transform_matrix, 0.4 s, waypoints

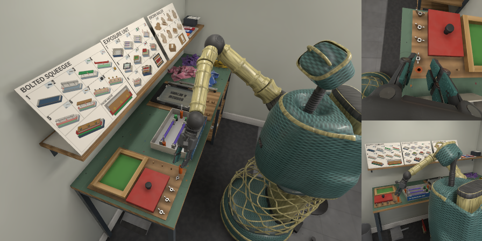R 634 156 113, 25 43 -87, 86 -51 0, 36. Camera 603 747 937, 4 -74 -68, -100 -8 2
matrix: 0.438 0.862 0.255 0.634 0.749 -0.507 0.427 0.156 0.497 0.004 -0.868 0.113; gripper: 0.036

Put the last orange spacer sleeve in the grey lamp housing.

matrix: 0.439 0.862 0.254 0.635 0.749 -0.507 0.426 0.159 0.497 0.003 -0.868 0.077
